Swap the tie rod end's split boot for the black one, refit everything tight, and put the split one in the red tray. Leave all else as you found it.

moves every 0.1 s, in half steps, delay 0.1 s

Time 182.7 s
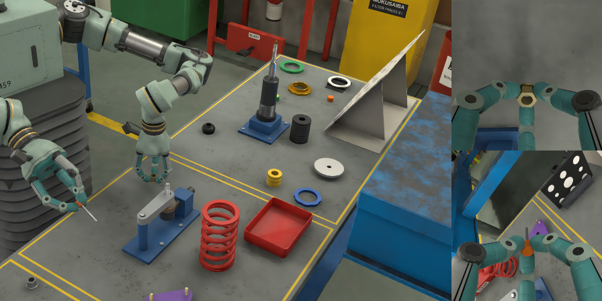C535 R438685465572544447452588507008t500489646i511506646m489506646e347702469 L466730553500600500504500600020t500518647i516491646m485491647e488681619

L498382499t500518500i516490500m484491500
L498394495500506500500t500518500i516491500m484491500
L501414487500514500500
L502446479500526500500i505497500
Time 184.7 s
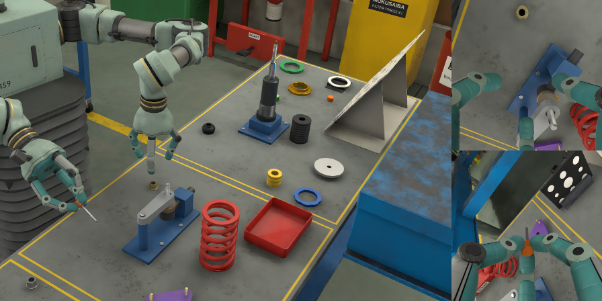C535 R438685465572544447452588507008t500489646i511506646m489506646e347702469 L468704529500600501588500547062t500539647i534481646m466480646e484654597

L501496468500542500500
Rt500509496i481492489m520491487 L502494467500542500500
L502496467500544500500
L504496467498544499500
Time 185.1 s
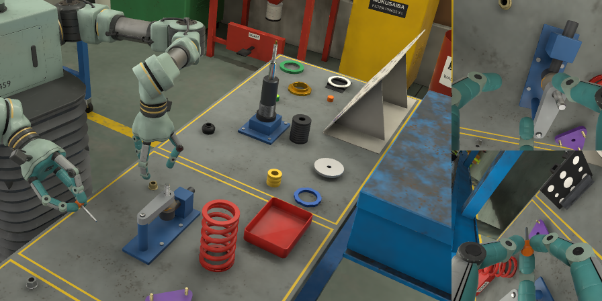C535 R438685465572544447452588507008t500488646i511506646m490506646e347702469 L469704522500600501598500518062t500539647i534481646m466480646e481651590

L501494468498544499500
L503494469498542499500
L501494468500542500500
L503496469500542500500
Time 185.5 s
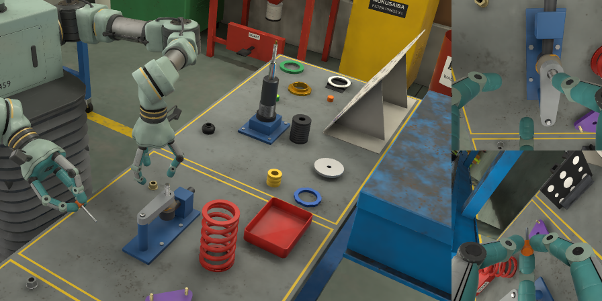C535 R438685465572544447452588507008t500488646i511506646m490506646e347702469 L469703517500600500600500493062t500539647i534481646m466480646e479649586

L501496468500544500500
L503498471498544499500
L502504473498542499500
L500520477498536499500
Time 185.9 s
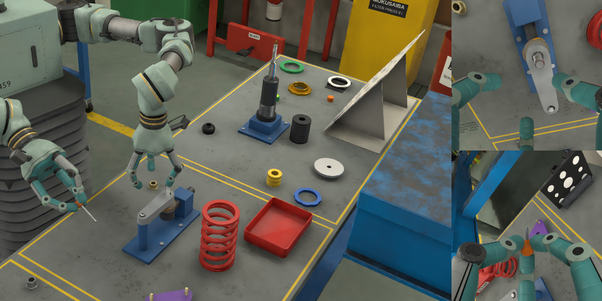C535 R437685465572544447452588507008t500488646i511506646m490506646e347702469 L470703510500600501594500467062t500539647i534481646m466480646e475647581

L500536477500528500500
L501554485500516500500
L502560494
L499556502498502499500
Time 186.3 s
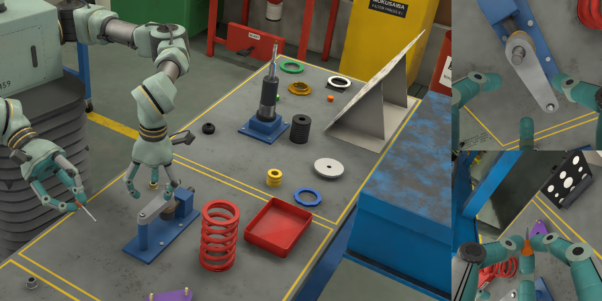C535 R437685465572544447452588507008t500488646i511506646m490506646e347702469 L471711506500600501586500449062t500539647i534481646m466480646e473652576

L499542504
L499522504
L499508504
hold
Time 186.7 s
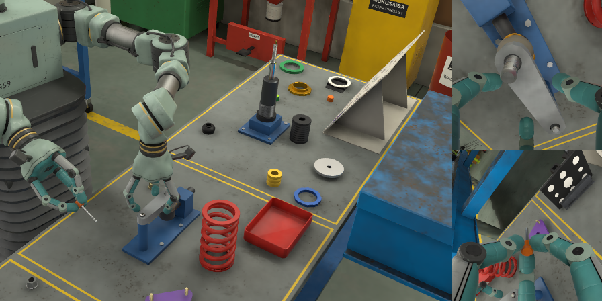C535 R438685465572544447452588507008t500488646i511506646m490506646e347702469 L471718506500600500586500448062t500539647i534481646m466480646e473656576

hold
hold
Lt500495500i497502500m503502500
Lt500488500i490506500m510506500
Lt500488500m510506500
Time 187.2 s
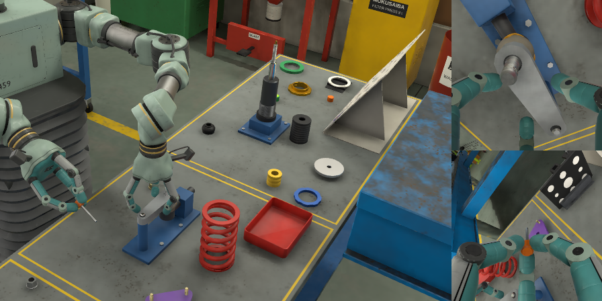C535 R437685465572544447452588507008t500488646i511506646m490506646e347702469 L470718506500600500586500448054t500534647i531482646m469482647e473656576

Lt500494500i491505500m510506500
Lt500496499i497501499m503502499
Rt500510495m519491488 Lt500484493i483510491m517510491
Lt500471486i470518480m529517480
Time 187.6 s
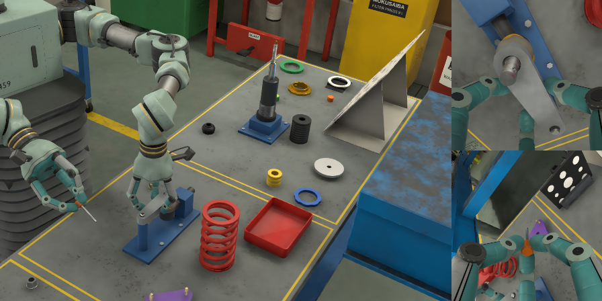C535 R438685465572544447452588507008t500488646i511506646m490506646e347702469 L471718506500600500586500448040t500530647i523486646m477487646e473656576

Lt500466481i467521475m532519475
Lt500466480i479519483m521518483
Lt500463480i488520490m513520489
L499492504t500465482i491520492m511520490
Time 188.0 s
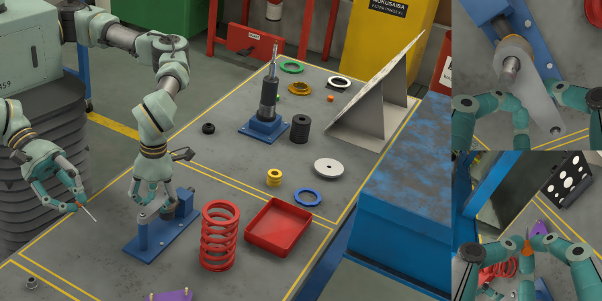C535 R438685465572544447452588507008t500488646i511506646m489506646e347702469 L471718505500600500586500448020t500528646i505488638m494488639e473656576

L499478504t500466482i493520492m509521490
L499462504t500469484i496519493m506520491
L499448504t500472487i502517496m500518495
L499446504t500475489i506516499m496517498
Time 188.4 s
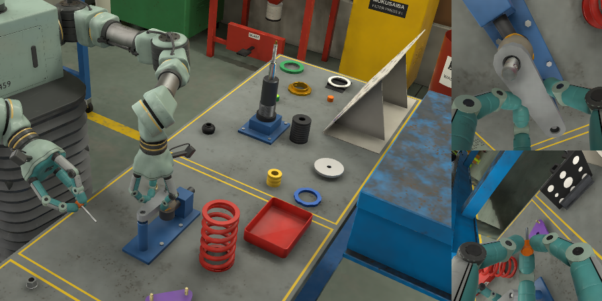C535 R438685465572544447452588507008t500488646i511506646m489506646e347702469 L471715506500600500586500448020t500529646i506489640m494489640e473655576

L499444504t500476490i509515500m493516499
L499446504t500477491i511514501m491515500
L494444504t500478491i511512501m490513500
L485448511t500479492i511510502m490510501
